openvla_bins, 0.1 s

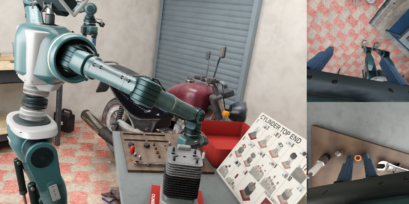R 138 251 1329, -11 96 26, -76 8 -64, 24. L -358 -300 1806, -11 96 26, 56 28 -78, 110. Base. Camera 592, 12 -96 -26

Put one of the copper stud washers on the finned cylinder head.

128 128 128 128 128 128 0 128 128 128 128 128 128 255 128 128 128
